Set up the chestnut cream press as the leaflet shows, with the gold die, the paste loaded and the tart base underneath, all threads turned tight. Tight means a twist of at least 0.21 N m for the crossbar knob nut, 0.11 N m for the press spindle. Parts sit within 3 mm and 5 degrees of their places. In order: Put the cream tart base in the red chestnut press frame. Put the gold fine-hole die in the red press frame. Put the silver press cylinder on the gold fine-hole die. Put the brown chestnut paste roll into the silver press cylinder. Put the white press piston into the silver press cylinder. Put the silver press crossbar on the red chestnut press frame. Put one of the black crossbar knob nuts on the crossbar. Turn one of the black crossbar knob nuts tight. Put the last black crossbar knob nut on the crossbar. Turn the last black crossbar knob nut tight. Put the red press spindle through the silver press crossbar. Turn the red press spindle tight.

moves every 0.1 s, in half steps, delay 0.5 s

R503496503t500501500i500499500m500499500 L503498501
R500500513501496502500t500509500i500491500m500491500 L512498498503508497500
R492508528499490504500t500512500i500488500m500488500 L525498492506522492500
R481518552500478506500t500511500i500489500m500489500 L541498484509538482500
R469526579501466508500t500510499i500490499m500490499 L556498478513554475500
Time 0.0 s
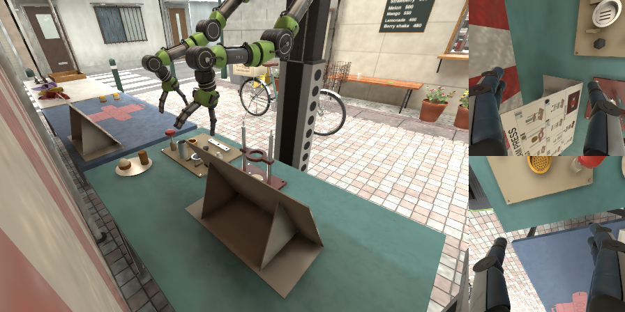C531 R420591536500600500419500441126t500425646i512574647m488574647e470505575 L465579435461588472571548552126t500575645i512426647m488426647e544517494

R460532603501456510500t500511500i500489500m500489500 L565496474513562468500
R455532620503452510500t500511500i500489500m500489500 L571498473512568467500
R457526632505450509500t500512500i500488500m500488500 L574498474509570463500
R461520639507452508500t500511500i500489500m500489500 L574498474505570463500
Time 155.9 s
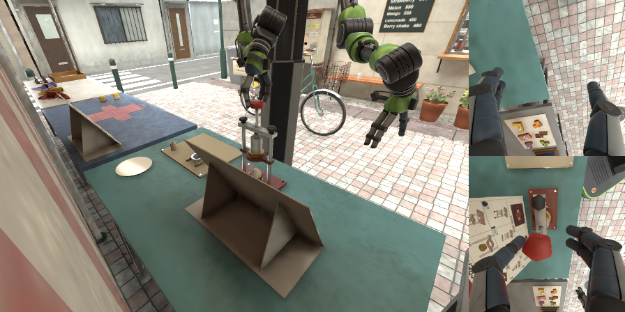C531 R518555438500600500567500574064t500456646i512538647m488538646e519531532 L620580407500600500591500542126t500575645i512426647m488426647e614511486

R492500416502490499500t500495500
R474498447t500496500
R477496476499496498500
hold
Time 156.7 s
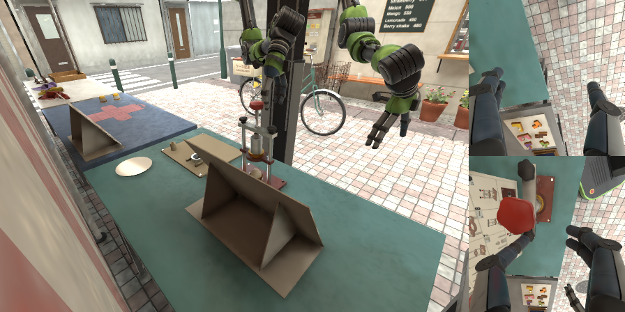C531 R531556431500600501559499581058t500462645i512538647m488538646e523527526 L621581407500600501591500542126t500575645i512426647m488426647e614510485

hold
hold
R497498503
hold
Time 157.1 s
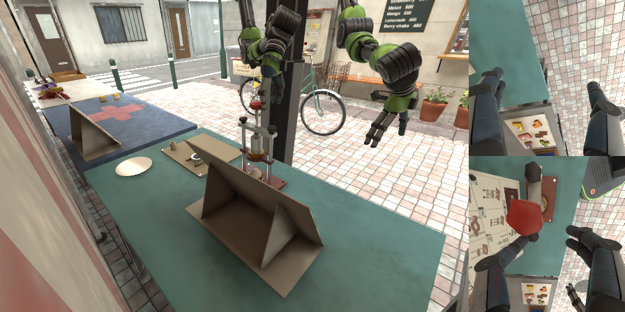C531 R530556431500600500558500581059t500461645i512538647m488538646e523527526 L620580408500600500591500542126t500575645i512426647m488426647e614511486

hold
hold
hold
R460498507500496500500
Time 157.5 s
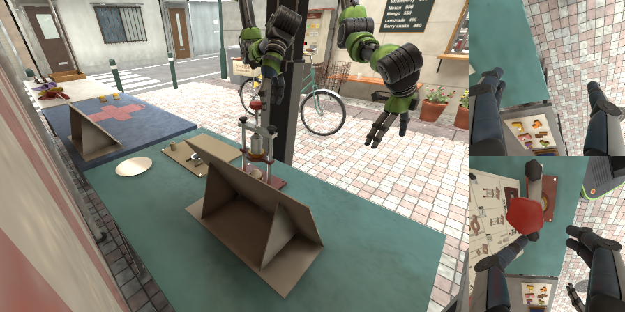C531 R530556430500600500559500581059t500461645i512538647m488538646e523527526 L621580407500600500591500542126t500575645i512426647m488426647e614510485

R423498517500494500500
R411498542500492500500
R426500568498492501500
R466502589500490500500
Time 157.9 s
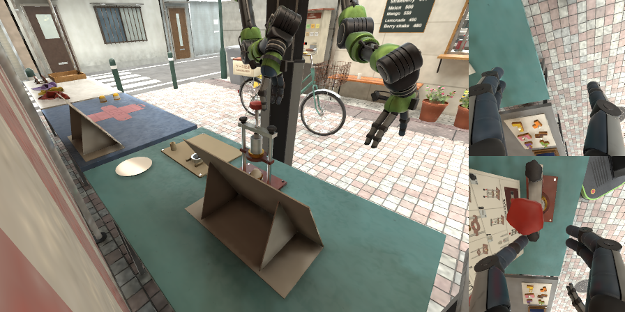C531 R530556430500600500558500581059t500461645i512538647m488538646e523527525 L621580407500600500591500542126t500575645i512426647m488426647e614510485

R510502594500490500500
R554500575500490500500t500504500
R585500542500490500500t500505500
R594500486500488500500t500505500
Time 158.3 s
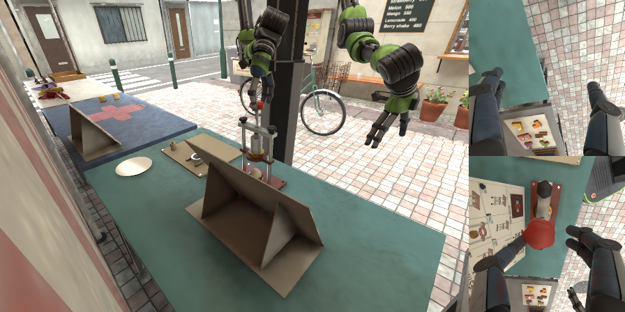C531 R520556433500600500556500583062t500459646i512538647m488538646e519529528 L621580407500600500591500542126t500575645i512426647m488426647e614510485

R585500437500488500500
R545502412500488500500
R499502414500488500500t500496500
R448500443500490500500t500496500
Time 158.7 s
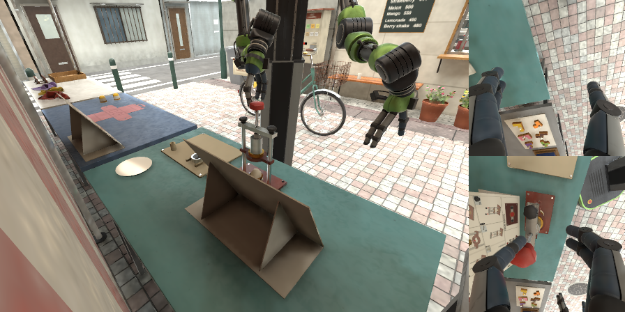C531 R520556446500600500553500585061t500460646i512538647m488538646e517534539 L620580408500600500591500542126t500575645i512426647m488426647e614511485

R412498480499490498500t500497500
R397496527499490498500
R404498561500490500500
R441500582500492500500
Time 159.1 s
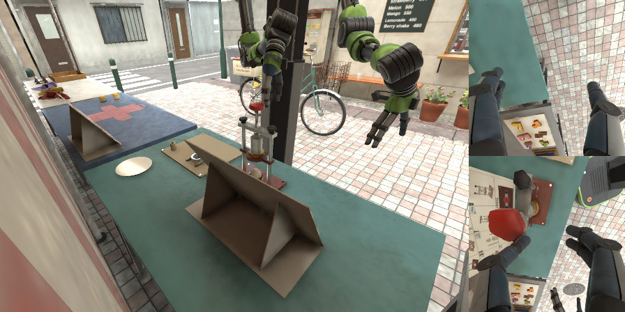C531 R532557438500600500547500588056t500464645i512538647m488538646e522532534 L621580407500600500591500542126t500575645i512426647m488426647e614510485

R486500587500492500500t500505500
R541498567500490500500
R579500537500490500500t500501500
R597500494501490502500
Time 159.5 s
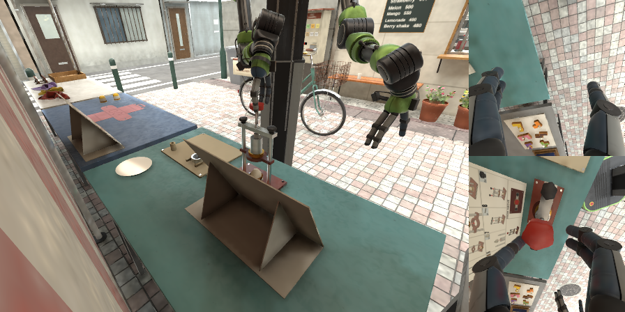C531 R520557434500600500542500591064t500457646i512538647m488538646e518530530 L621580407500600500591500542126t500575645i512426647m488426647e614511485

R600500453500488500500
R573500421500486500500
R523502410502488499500t500490501
R461504420t500490501
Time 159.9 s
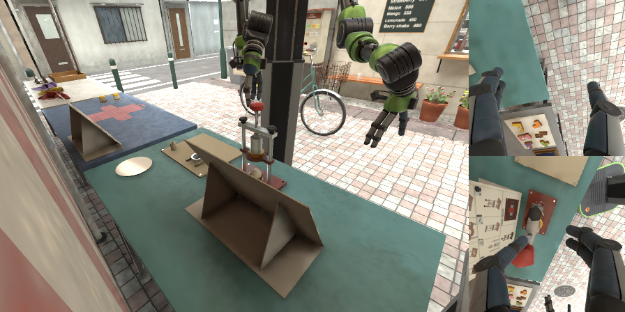C531 R517557446500600500538500593059t500461646i512538647m488538646e516535541 L620580408500600500591500542126t500575645i512426647m488426647e614510485

R416504441t500495500
R419502470497498499500t500499500
R446498490t500502500
hold
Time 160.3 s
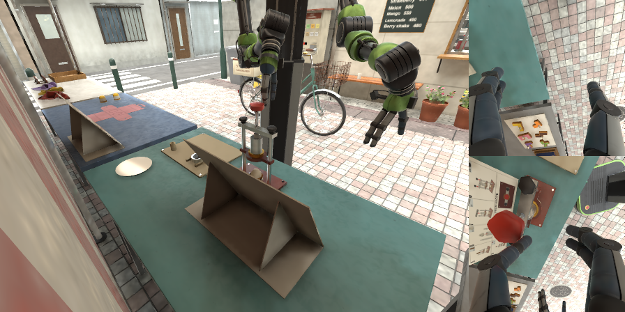C531 R530557441499600500533500594054t500466645i512538647m488538646e520533537 L621580408500600500591500542126t500575645i512426647m488426647e613510485

hold
hold
hold
R498500501
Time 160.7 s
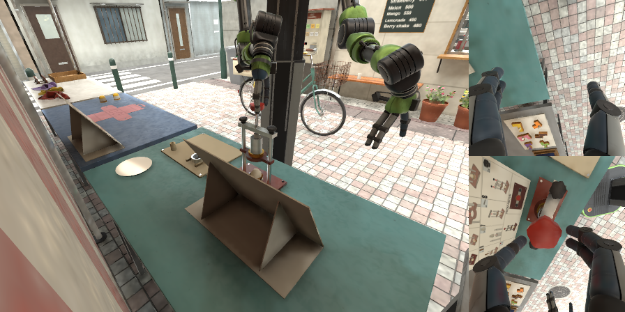C531 R520558430500600501531499595061t500459646i512538647m488538646e518530529 L620580407500600500591500542126t500575645i512426647m488426647e614510485

hold
hold
R498498507
hold
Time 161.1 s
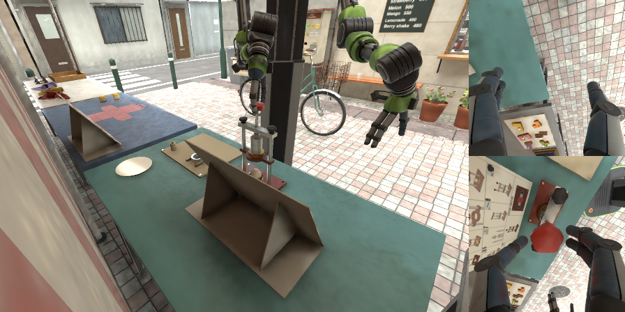C531 R519557431500600500531500595060t500461646i512538647m488538646e517530529 L621580408500600500591500542126t500575645i512426647m488426647e614510485

R499498504
hold
hold
hold
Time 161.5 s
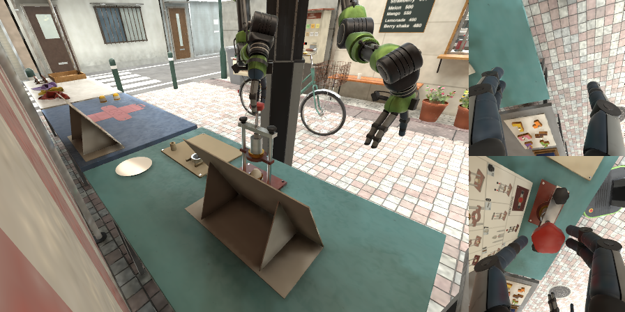C531 R519558430500600500531500595060t500461646i512538647m488538646e517530529 L620580407500600500591500542126t500575645i512426647m488426647e614510485

R499498503t500504500i500496500m500496500
Rt500505500i500495500m500495500
Rt500505500i500495500m500495500
Rt500505500i500495500m500495500
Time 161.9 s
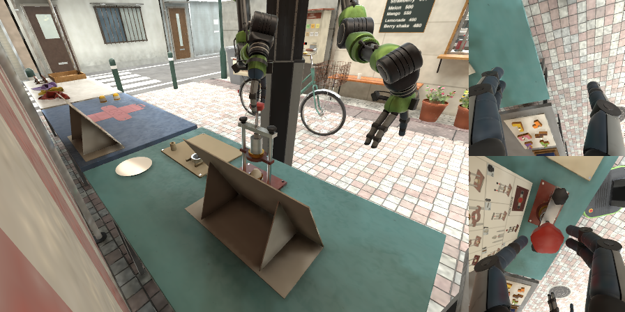C531 R519558431500600500531500595060t500461646i512538647m488538646e517530530 L621580407500600500591500542126t500575645i512426647m488426647e614510485

Rt500505500i500495500m500495500
Rt500505500i500495500m500495500
Rt500505500i500495500m500495500
Rt500501500i500499500m500499500
Rt500506498i500495499m500496499
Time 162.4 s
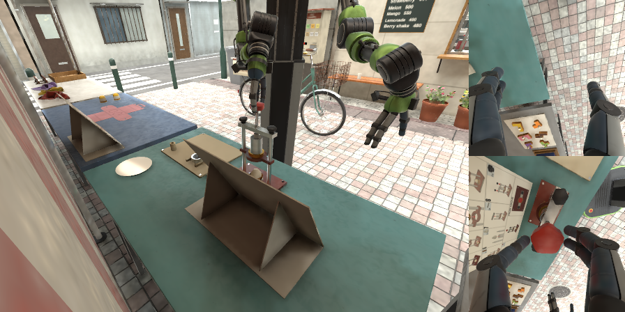C531 R519557431500600500531500595052t500465646i512534647m488534647e517530530 L621580407500600500591500542126t500575645i512426647m488426647e614510485

Rt500512497i500491498m500491498
R499500503500502500500t500517495i500488497m500488497
R499498503500514500500
R499498503500528500500i500487497m500488497
R499498504500538500500
R501498504500542500500i500488497m500487497
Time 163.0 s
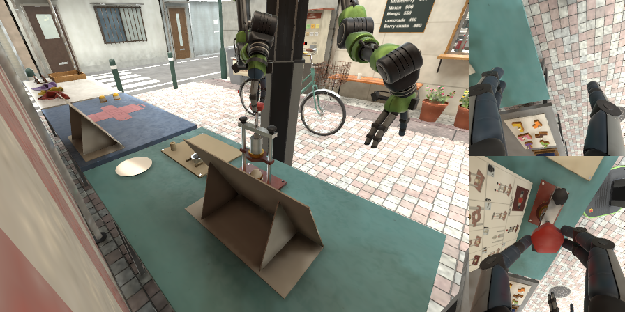C531 R519557431500600500531500595043t500469646i512529647m488529647e517530529 L621580407500600500591500542126t500575645i512426647m488426647e614510485

R501498502498532501500
hold
R502498499498510501500
hold
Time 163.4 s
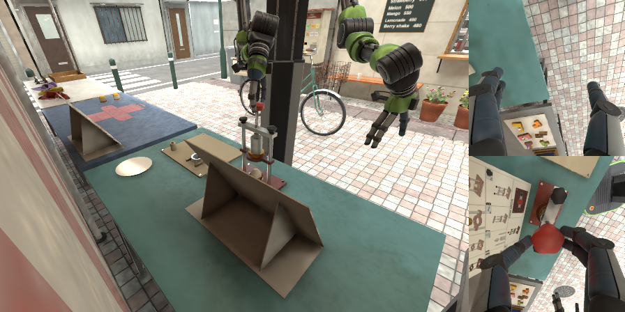C531 R518558431500600500538500592041t500471645i512528646m488529646e517530529 L621580407500600500591500542126t500575645i512426647m488426647e614510485

R502498499500504500500i500491498m500486497
hold
hold
Rt500511497i500493498m500489497
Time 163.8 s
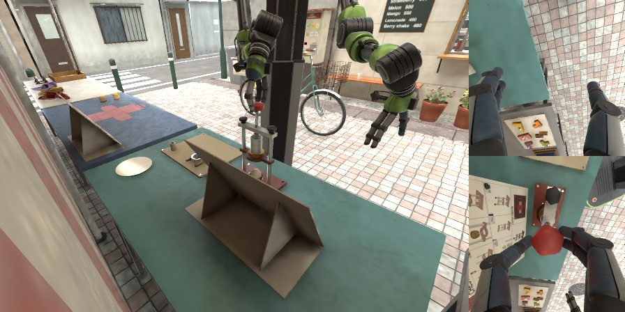C531 R518558431500600500552500585040t500471645i512526646m488530646e518529528 L620580408500600500591500542126t500575645i512426647m488426647e614510485

R503498501500504500500t500504499i500498499m500496499
Rt500499500i500501500m500501500
R503494501t500498500i500502500m500502500
R503482501t500497500i500503500m500503500
R501468502t500496500i500504500m500504500
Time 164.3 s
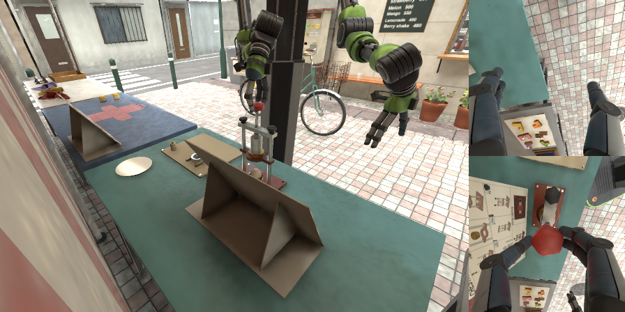C531 R518558431500600500553500585040t500471645i512527646m488530647e518529528 L620580408500600500591500542126t500575645i512426647m488426647e614510485

R496460508t500492500i500510500m500506500
R487462517t500494500i500508500
R466470536
R445480558i500502500
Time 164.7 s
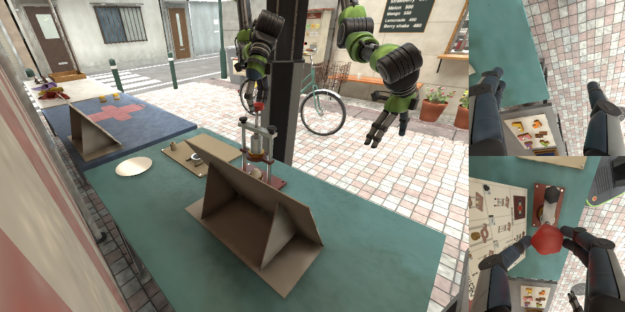C531 R518557431500600501554500584044t500469645i512529646m488532647e518529527 L621580407500600500591500542126t500575645i512426647m488426647e614510485

R425488579
R411492594500498500500
R405492601
R405492601
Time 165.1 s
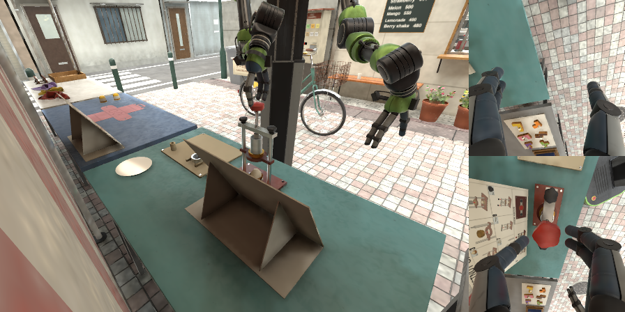C531 R518552432500600500554500584058t500462645i512537646m488537647e518528527 L621580407500600500591500542126t500575645i512426647m488426647e614510485

R414492591
R425494579
R444494560
R460496545
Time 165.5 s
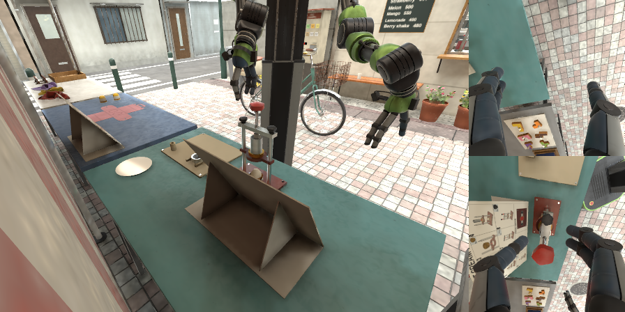C531 R506550443500600500554500584059t500462645i512538646m488538647e514532534 L621580407500600500591500542126t500575645i512426647m488426647e614510485

R477496526500500500500
R489498516
hold
hold
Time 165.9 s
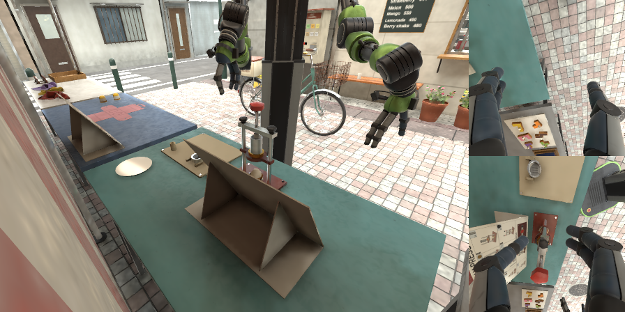C531 R493549457500600500554500584059t500462645i512538646m488538647e510537546 L620580408500600500591500542126t500575645i512426647m488426647e614510485

hold
hold
hold
hold
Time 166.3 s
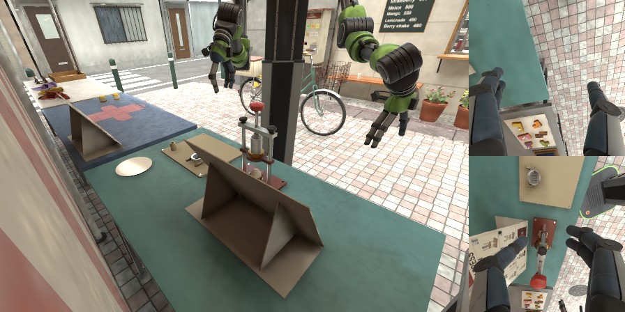C531 R489549461500600500553500584059t500462645i512538646m488538647e509538550 L620580407500600500591500542126t500575645i512426647m488426647e614510485

R503500501
hold
hold
hold
R501498502
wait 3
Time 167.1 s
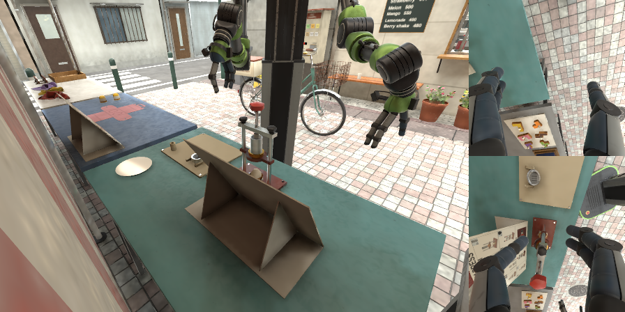C531 R489549461500600500554500584059t500462645i512538646m488538647e509538550 L620580407500600500591500542126t500575645i512426647m488426647e614510485

hold
hold
hold
hold
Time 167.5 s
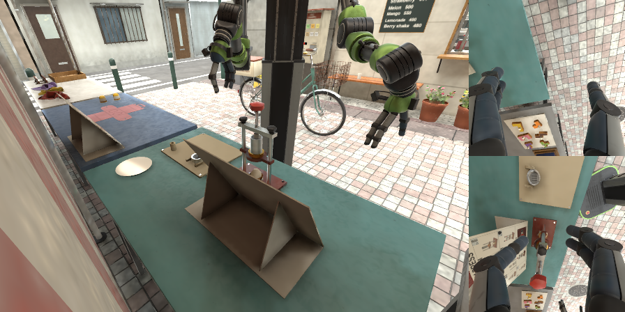C531 R489549461500600500554500584059t500462645i512538646m488538647e509538550 L620580407500600500591500542126t500575645i512426647m488426647e614510485

hold
hold
hold
hold
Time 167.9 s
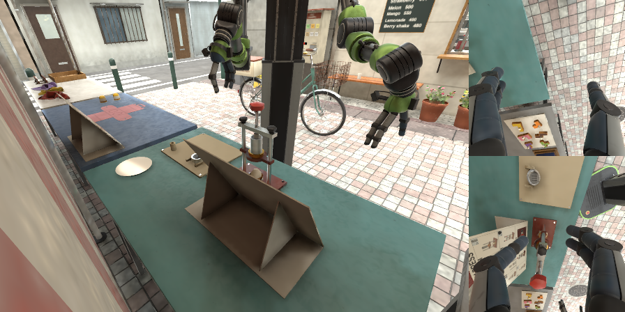C531 R489549461500600500554500584059t500462645i512538646m488538647e509538550 L620580407500600500591500542126t500575645i512426647m488426647e614510485

done
